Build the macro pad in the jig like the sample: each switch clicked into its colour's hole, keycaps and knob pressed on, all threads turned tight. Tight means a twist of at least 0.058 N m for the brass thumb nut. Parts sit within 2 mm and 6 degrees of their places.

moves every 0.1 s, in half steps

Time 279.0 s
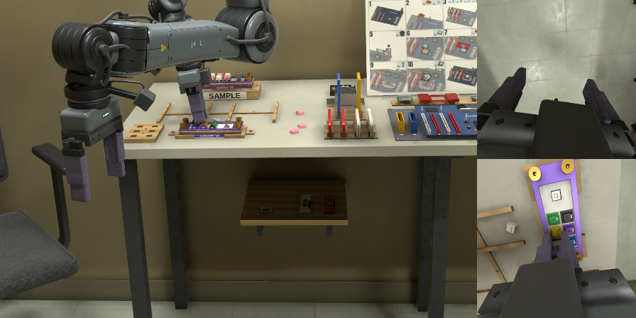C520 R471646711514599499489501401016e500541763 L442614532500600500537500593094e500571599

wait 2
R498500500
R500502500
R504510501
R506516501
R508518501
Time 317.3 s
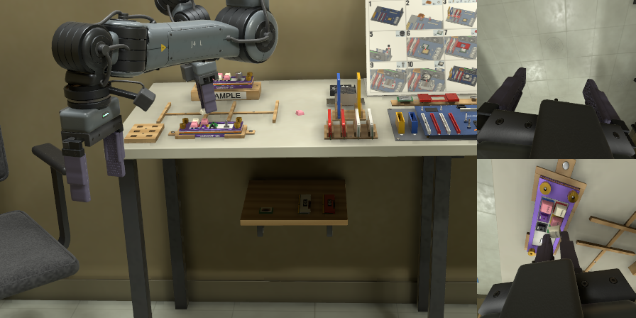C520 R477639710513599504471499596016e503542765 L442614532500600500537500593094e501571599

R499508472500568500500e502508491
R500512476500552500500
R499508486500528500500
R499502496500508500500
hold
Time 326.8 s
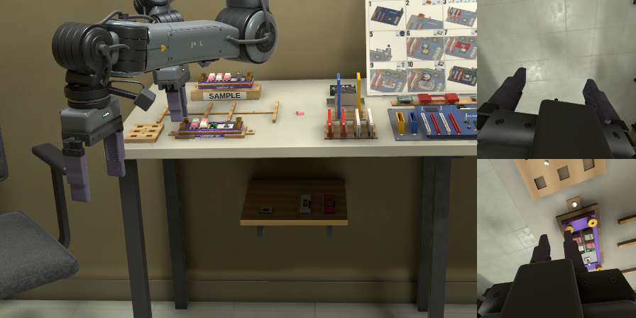C520 R457640698505600499528500596025e497544753 L442614532500600500537500593094e501571599

R398500486505532517500
R402500487507530515500e465484443
R408498488506526513500e465480441
R419498489506524513500e471482440
R431502490506520509500e477486441
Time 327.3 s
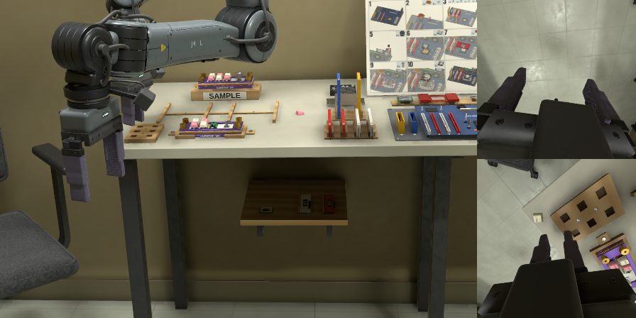C520 R431640695492600505554500584025e487540737 L442614532500600500537500593094e501571599

R442504492503514508500e479486443
R457508496503508506500
R471510497503504504500
R486508499
R496502499500502502500
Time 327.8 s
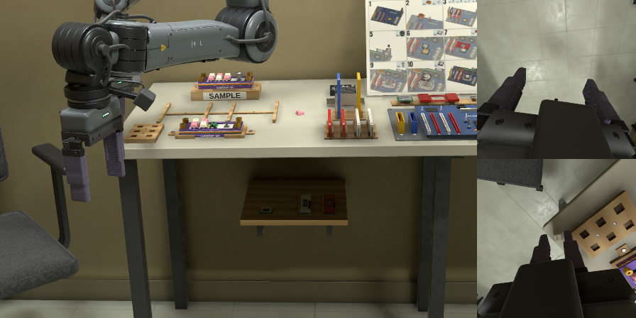C520 R420642694489599508560500580025e483537724 L442614531500600500537500593094e501571599

R500500500
R502500502500500500500
R500500500500500500496
hold
R500500498
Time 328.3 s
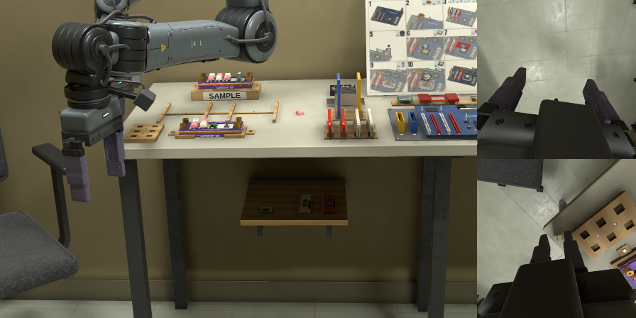C520 R420642694489599509561500579024e484537724 L442614532500600500537500593094e500571599

Re507510503
Re516520507
Re522526508
Re524528508
Re523528506
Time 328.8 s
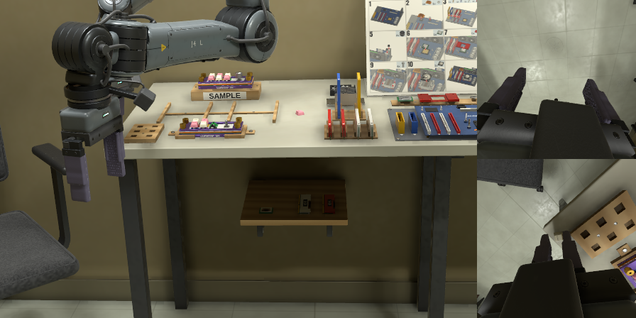C520 R420642694489599509561500580021e488543726 L442614532500600500537500593094e500571599

Re525528504
Re527528501
Re528528499
Re530528497
Re530528495
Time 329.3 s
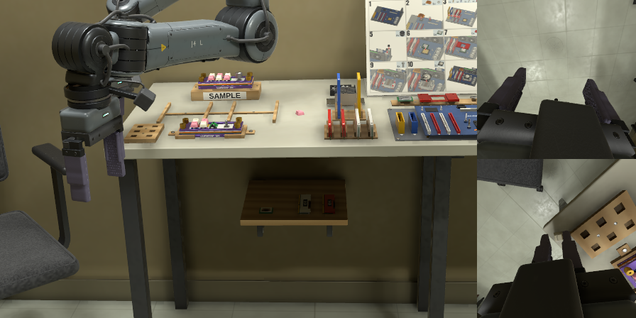C520 R420642694489599509561500580021e495550726 L442614532500600500537500593094e500571599

R500502500e527524493
R500512500e515512491
R500524500500502500500e500500488
R498528502500504500500
R498526502
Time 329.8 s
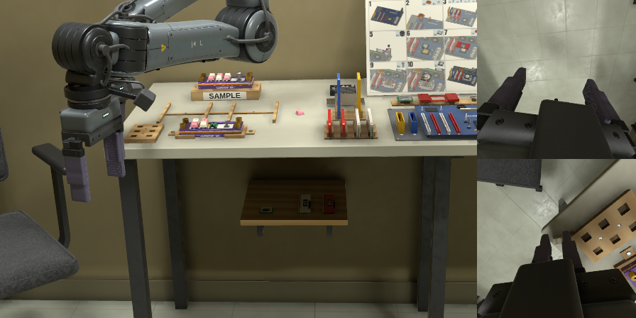C520 R420646695489599509562500579021e498552723 L442614532500600500537500593094e500571599

R498524500500502500500
R500522500
R500516500
R500514500
hold
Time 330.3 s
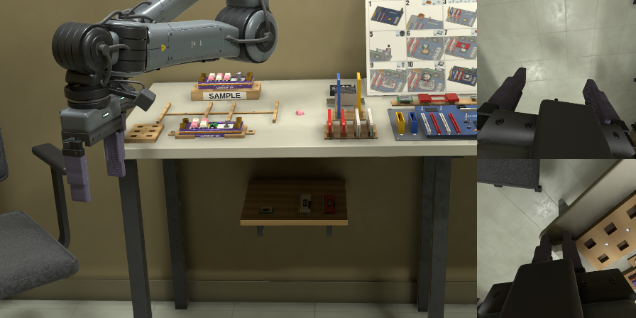C520 R420652695490599509563500578021e495550719 L442614532500600500537500593094e501571599

R500502500
hold
hold
R500500500500500500491
hold
hold
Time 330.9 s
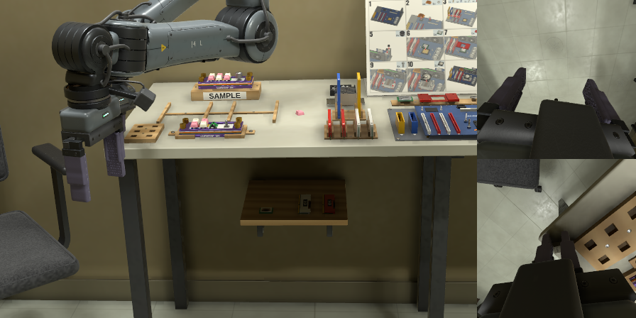C520 R420652695489599509563500578016e495550719 L442614532500600500537500593094e500571599

hold
hold
R500500500500500500495
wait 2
R500496498
R500492498
R500488500
R500480502500496500500
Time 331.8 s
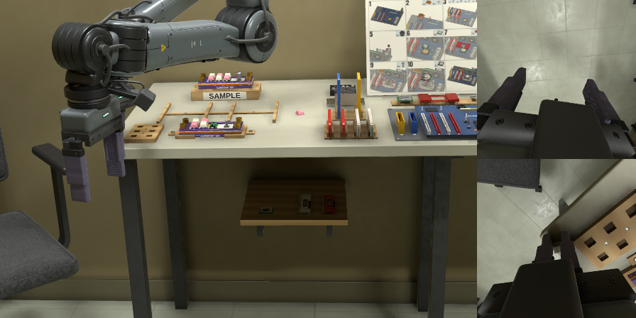C520 R420650694489599509562500578016e496551720 L442614532500600500537500593094e500571599

R502464502500472500500
R506450501500444500500
R526456507500424500500
R545472510500416498500e522510567
R555488512500412498500e518504566
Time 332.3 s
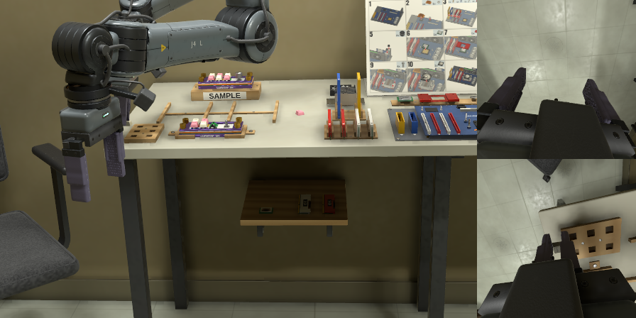C520 R427640696486599501505500600016e502555734 L442614532500600500537500593094e500571599

R553496513500412498500e515498562
R553500513500412498500
R553500511500410498500
R551502511500412498500
R549500513500412500500
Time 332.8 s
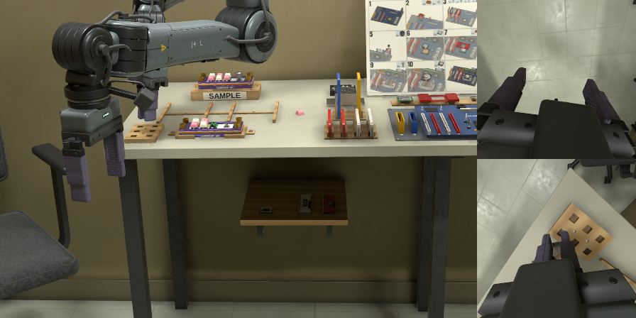C520 R440639699490599491433500575016e506553750 L442614532500600500537500593094e500571599

R549500513500412500500
R549500513500412498500
R549500511500412498500
R549500511500412500500
R551502513500412500500
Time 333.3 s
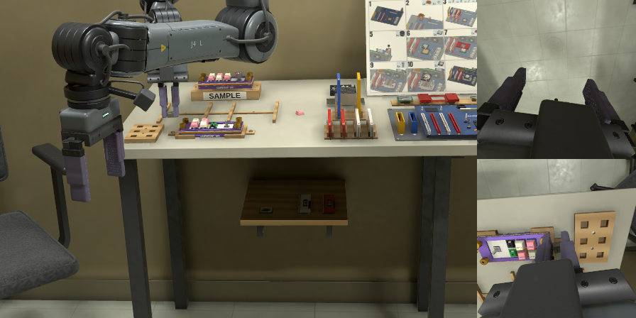C520 R456639702501599487401499490016e506548760 L442614532500600500537500593094e500571599

R552500515500412498500
R552500515500414498500
R554500517500412500500
R556500518500412500500
R558500518500414500500e491478520
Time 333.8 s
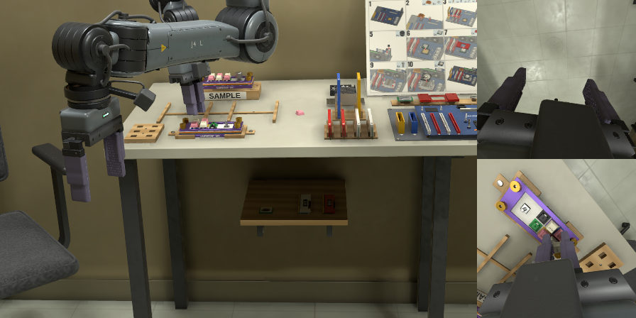C520 R471639706511599492442500419016e505543766 L442614532500600500537500593094e500571599

R556502518500420500500
R552504519500430498500
R541508513500448498500
R528510509500468500500
R515508505500484500500
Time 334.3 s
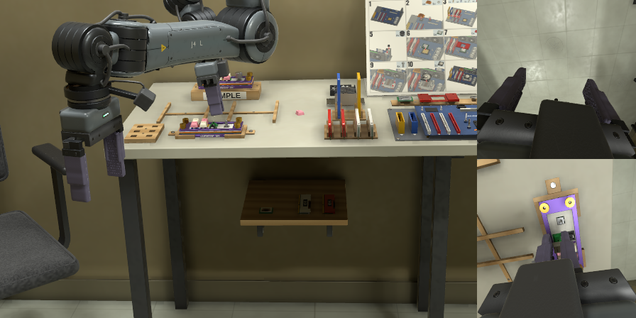C520 R482641710514599498488500401016e504540769 L442614532500600500537500593094e500571599

hold
hold
hold
hold
R500508498
R500516498
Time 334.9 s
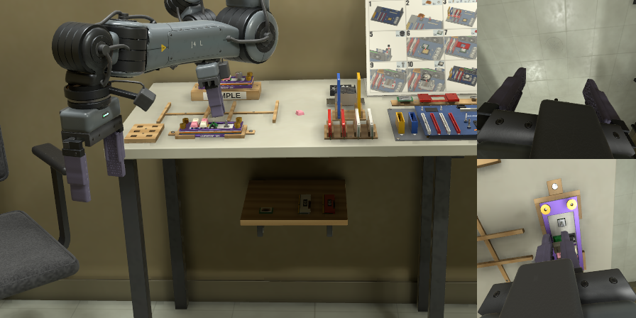C520 R483643710514599498490500401016e504540769 L442614532500600500537500593094e500571599

R500518498
R500514500
R502510500
hold
R500502500
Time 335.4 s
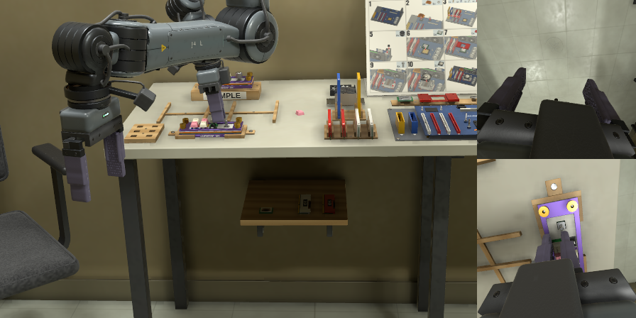C520 R483646710514599498490500401016e505542768 L442614532500600500537500593094e500571599

R498502502
R498500500
R498500498
R500500500
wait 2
R500500498
R498500498
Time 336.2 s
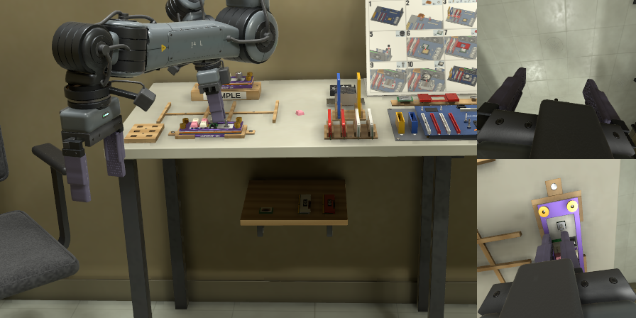C520 R483646710514599498490500401016e505542768 L442614532500600500537500593094e500571599

R494500501
hold
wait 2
R498500500
R500502500
R502510502
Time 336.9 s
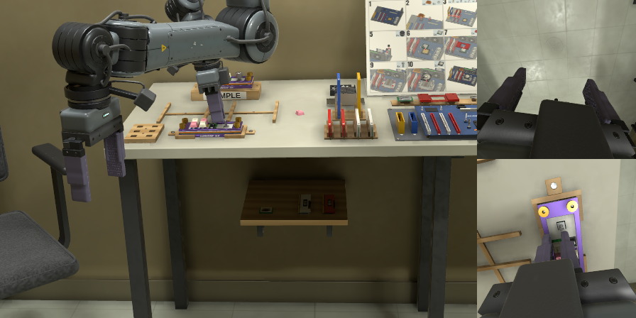C520 R482646710514599498490500401016e505542767 L442614532500600500537500593094e500571599

R506516501
R509516502
R511518502
R514522501
R517526503
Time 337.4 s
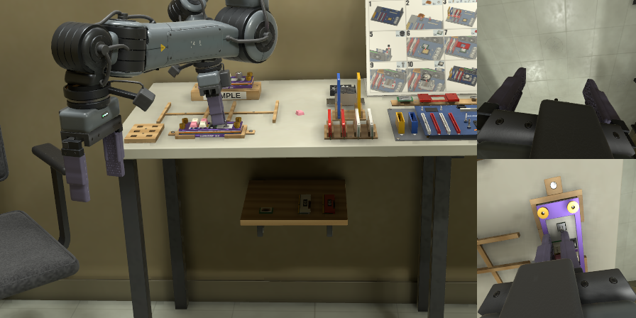C520 R482647710513599497490499401016e506542768 L441614532500600500537500593094e500571599

hold
R515524503
R509508502
R502492500
R500490500
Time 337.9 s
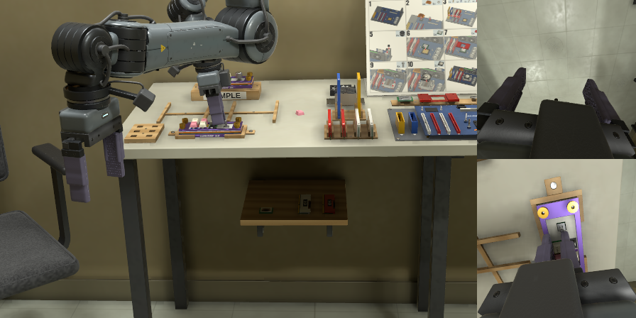C520 R483647710513599498490500401016e505542768 L442614532500600500537500593094e500571599

hold
hold
R500498500500500500510
R500498500500500502505
hold
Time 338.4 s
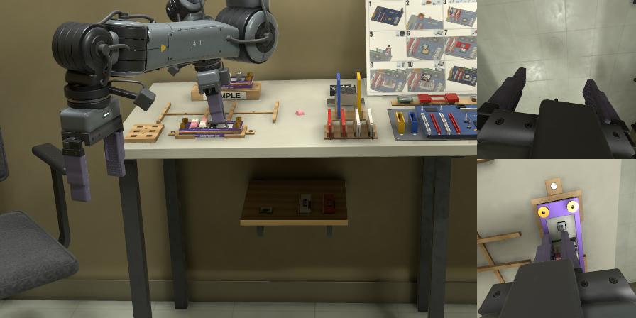C520 R483646710513599499490500401016e505542767 L442614532500600500537500593094e500571599

hold
hold
hold
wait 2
R502480502500506500504
R509464506500512502500
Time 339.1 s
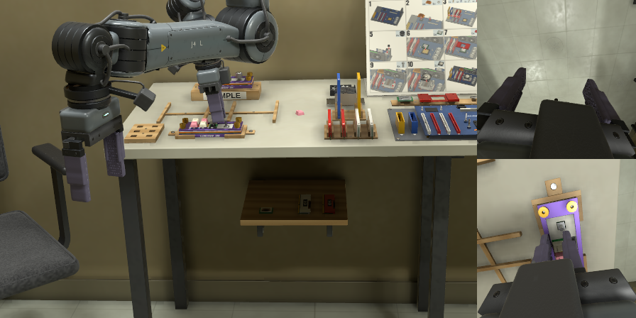C520 R483645710513599498489500401021e505541769 L442614532500600500537500593094e500571599

R535472524501524506500
R560486540501536508500
R578496549504546509500
R579500553504552511500
R579500555506556513500
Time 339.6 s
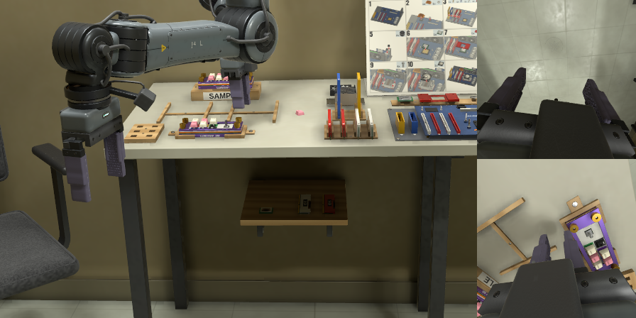C520 R499640720504600498453500412025e525539784 L442614532500600500537500593094e500571599

R581500556508558513500
R579502553508556511500
R575500551510552508500
R568500547510546508500
R563502543509540506500
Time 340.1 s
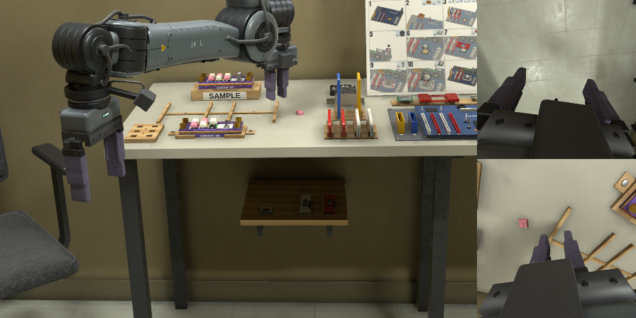C520 R520640734495600507415500447025e550532795 L442614532500600500537500593094e500571599

R556502537507530503500
R546502530505522503500
R533508522503516504500e520482509
R523512516502510502500
R510508508
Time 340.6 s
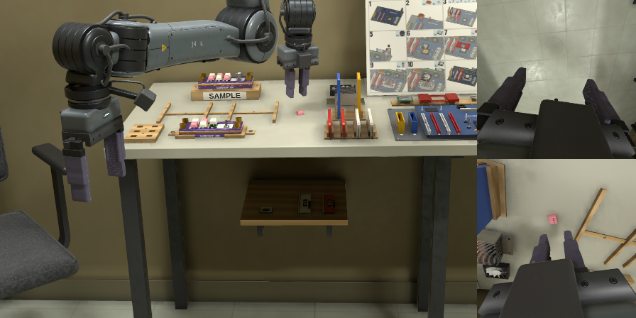C520 R532642742495599513406500466025e559527797 L442614532500600500537500593094e500571599

hold
hold
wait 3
R500500498
hold
hold
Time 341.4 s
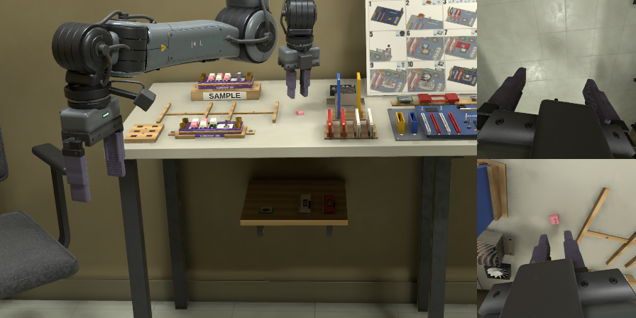C520 R533642742495599513406500466025e559527797 L442614532500600500537500593094e500571599

hold
R500514500
R498526500
R500528498
R500526500
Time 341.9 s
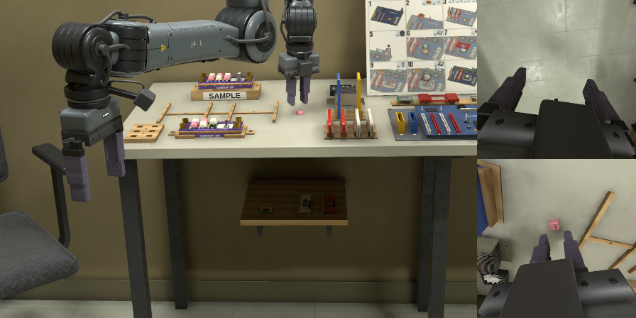C520 R532646742495599513406500465025e558530796 L442614532500600500537500593094e500571599

R500522500
R500520500
R500518500
R500514500
R500508502
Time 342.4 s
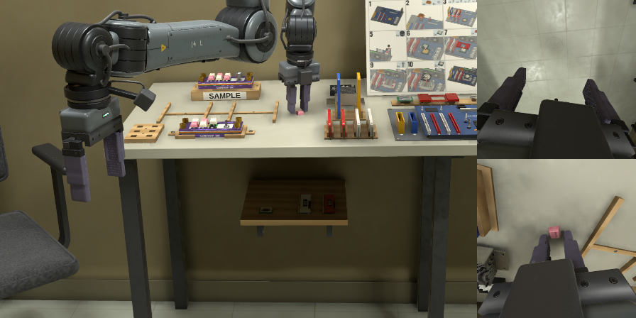C520 R532652742495599513406500465025e556533794 L442614532500600500537500593094e500571599

hold
hold
hold
R500500500500500500486
hold
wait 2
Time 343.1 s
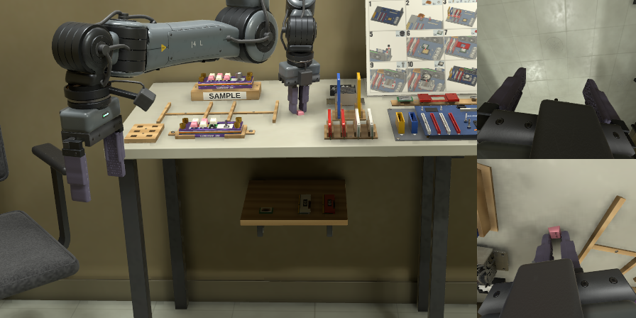C520 R533652742495599513406500465016e556533794 L442614532500600500537500593094e500571599

hold
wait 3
R500496500
R500490500
R500486500
R500482500
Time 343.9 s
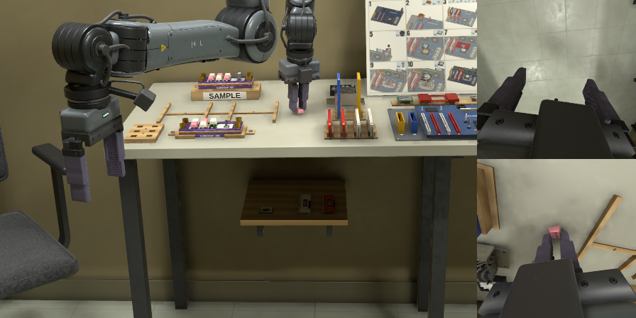C520 R532651742495599513406500465016e557532795 L442614532500600500537500593094e500571599

R500464500500508500500
R495450497500520500500
R476458480500538498500
R452474462500556498500
R439486454500566500500e461568454
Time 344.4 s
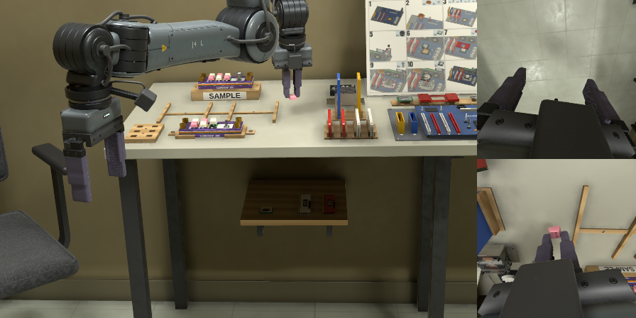C520 R527640738499599513400500493016e557533794 L442614532500600500537500593094e501571599

R439494454502570500500e453576444
R438500452502574500500e451576432
R438502448500580498500e449568430
R435502447500584498500e426546440
R436500449502584500500e403518457
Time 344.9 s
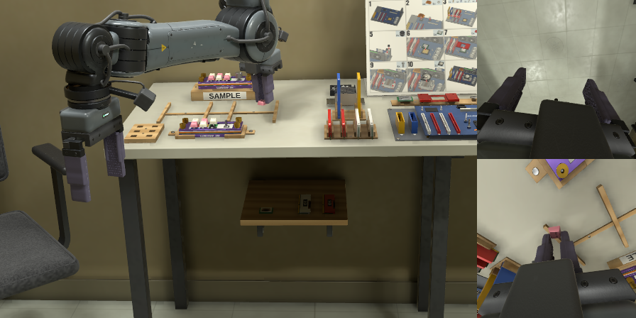C520 R511640726508599511417500555016e542551778 L442614532500600500537500593094e501571599

R434498449502582500500e397498468
R434500449500582500500e401486471
R436500451500576500500e410480474
R441500454500566500500e422478476
R448500459498554500500e436480475
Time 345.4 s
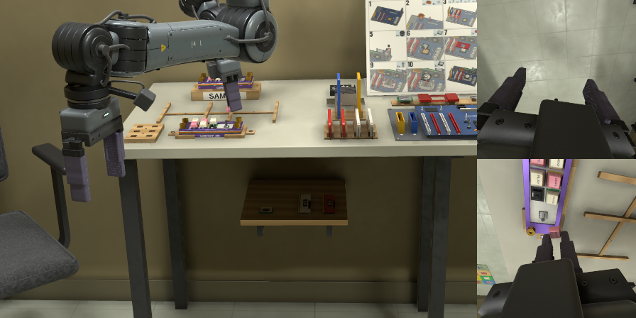C520 R491640711514599503483499599016e515548770 L442614532500600500537500593094e501571599

R455502464498544500500e451484476
R464506472500532500500e465492478
R474510480500520500500e476496482
R486510488500512500500e486498488
R493504495
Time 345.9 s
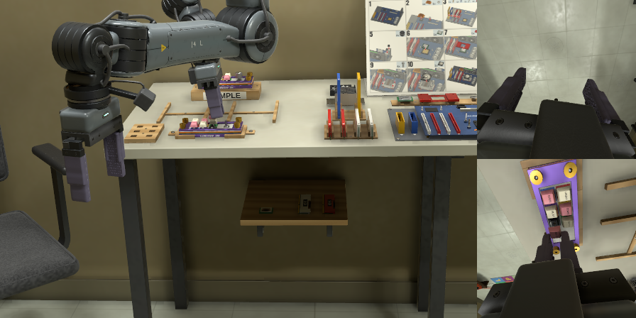C520 R482641704514599499510500599016e506545764 L442614532500600500537500593094e501571599

hold
hold
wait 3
R502500502
hold
hold
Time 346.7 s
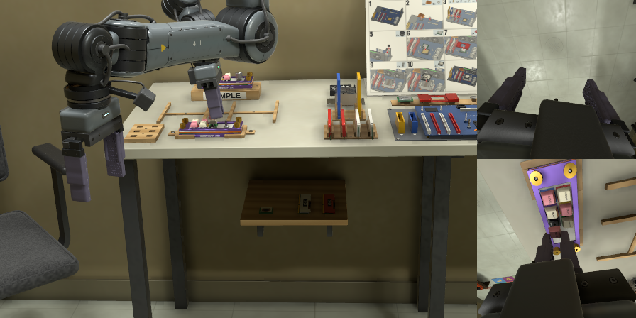C520 R482641704514599499511500599016e506545764 L442614532500600500537500593094e500571599

hold
R500510500
R500518502
R500516500
R498512500
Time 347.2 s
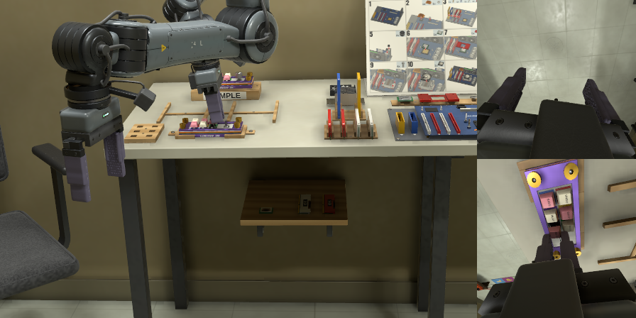C520 R482644704514599499511500599016e506546763 L442614532500600500537500593094e500571599

R498510500
R500506500
R500502502
hold
R500500500
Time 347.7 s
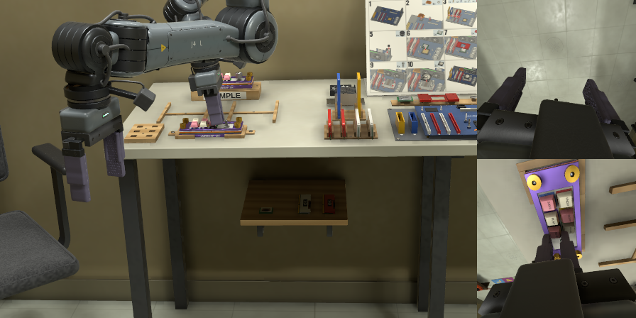C520 R482645704514599499510500599016e507546763 L442614532500600500537500593094e500571599

R500500498
R500500500
R502500502
hold
R502502500
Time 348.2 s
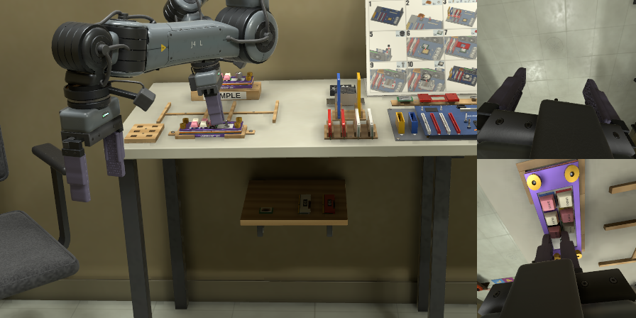C520 R482645705514599499511500599016e507546763 L442614532500600500537500593094e500571599

R498502498
R496500501
R496500501
hold
hold
R498500500
R500500500
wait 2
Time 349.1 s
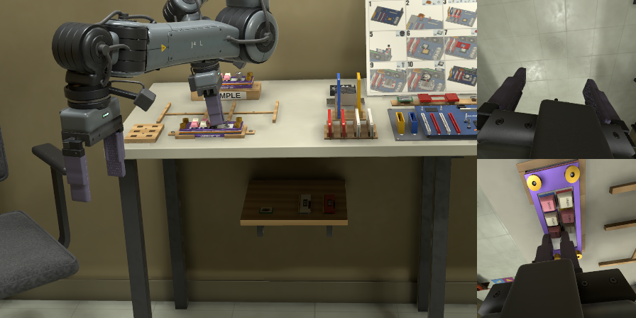C520 R482646704514599499511500599016e507547763 L442614532500600500537500593094e500571599

R500500500500500500510
R500500500500500500505
hold
hold
hold
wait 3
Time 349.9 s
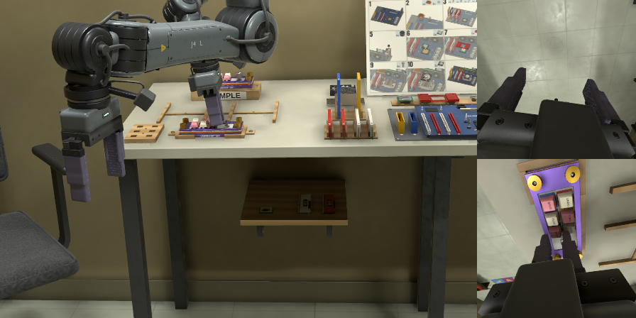C520 R482646704514599499511500599021e507547763 L442614532500600500537500593094e500571599

R500492500
R500484498
R498488490
R499494482
R498500480
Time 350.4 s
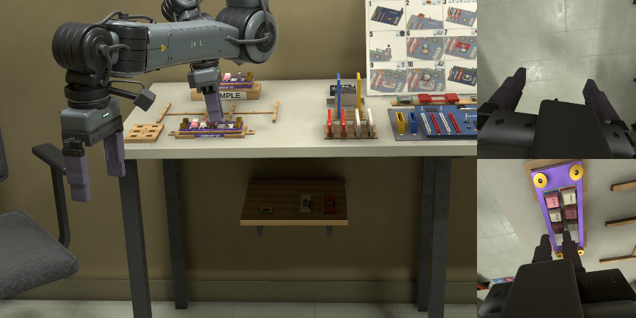C520 R482643703514599499511500599021e506546762 L442614532500600500537500593094e500571599

R499506484
R499510492
R500512498
R504512501
R506512501
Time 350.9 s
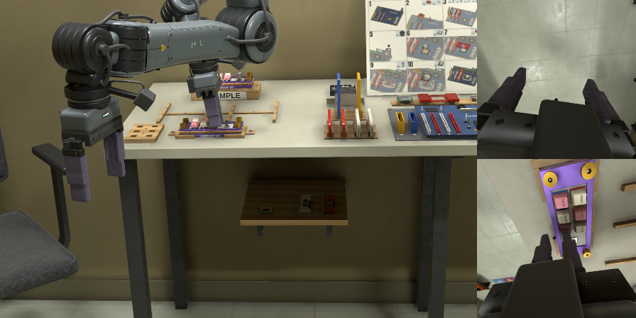C520 R481645700514599499511500599021e505548760 L442614532500600500537500593094e500571599

R509516502
R511520504
R515524503498500498500
R517528505
R517528505
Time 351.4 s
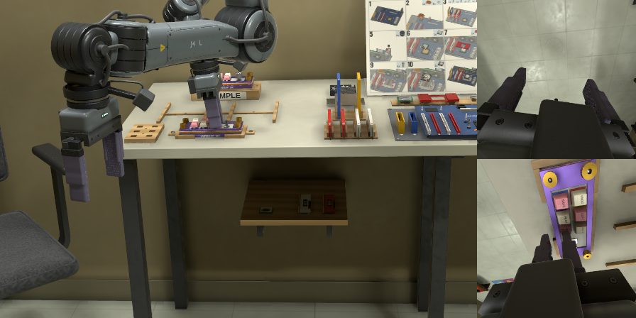C520 R481646700513599499510500599020e506548760 L441614532500600500537500593094e500571599

R515526505499500496500
R511514502
R504500499
R500490500
R500484500
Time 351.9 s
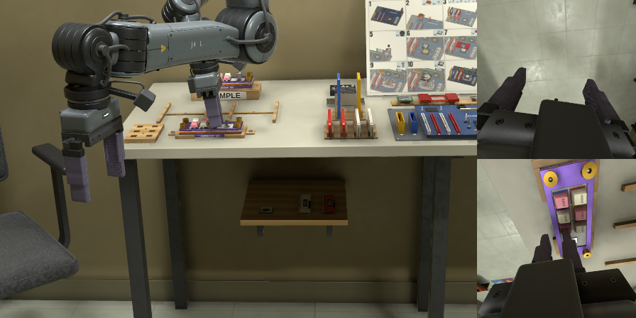C520 R481645700513599499510499599021e506548760 L442614532500600500537500593094e500571599

R500488500
hold
hold
R488490514500500500510e492486512
R475480531500500502500
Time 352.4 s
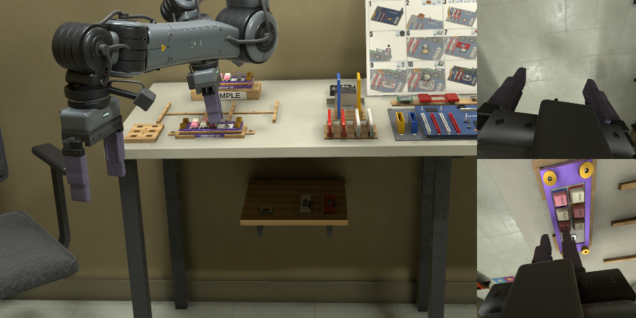C520 R481643701514599498510500599021e505546762 L442614531500600500537500593094e500571599

R461484554
R451494568500500502500
R443498578501500504500
R440500582499500506500
R438500585499500506500
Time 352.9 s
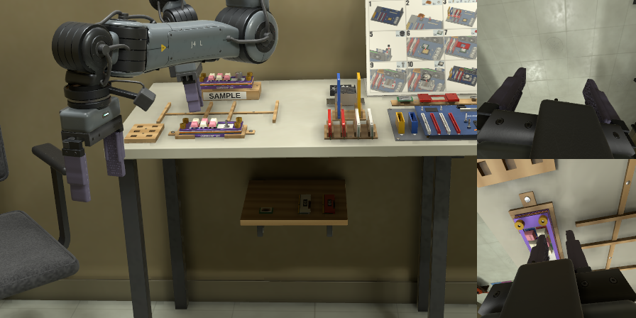C520 R467640720510599499510500599031e505540770 L442614532500600500537500593094e500571599

R440502584501500506500
R438500583501500506500e489472516
R440500582501500506500
R438500585501500506500
R440500584501500504500
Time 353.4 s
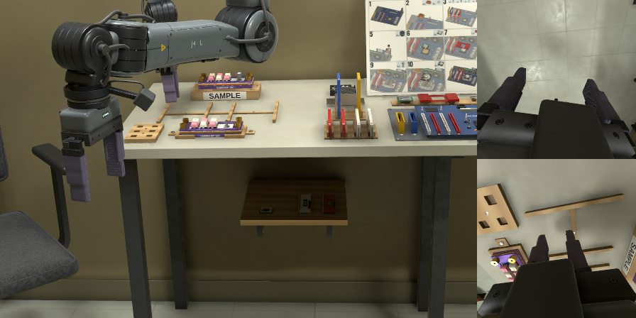C520 R451641744505600499510500599031e503533774 L442614532500600500537500593094e500571599

R439500580501500504500
R443500578501500506500
R448500573501500506500
R455500565501500504500
R457502555
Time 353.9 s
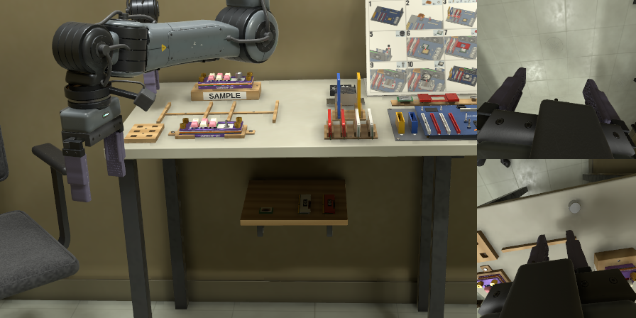C520 R437640764502600500510500599031e496530770 L442614532500600500537500593094e501571599

R466504545500500502500
R474508533
R484512525
R490508512500500502500
R497504505
